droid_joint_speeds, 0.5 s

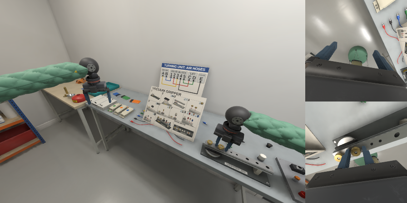R joints -23 78 22 141 82 -97 97, 443 -447 84, 0 0 -100, -78 -63 0, 36. L joints 99 49 -86 107 -82 98 -121, 742 217 259, 0 0 -100, 0 -100 0, 110. Torso joints 638. Base. Camera 149 -17 572, 86 -14 -50, -16 -99 0

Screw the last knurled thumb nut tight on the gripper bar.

[-0.05, 0.03, 0.05, 0.00, 0.01, 0.03, -2.03, 0.68, 0.00, 0.00, 0.00, 0.00, 0.00, 0.00, 0.00, 0.00, -0.001, 0.000, 0.000, 0.000]
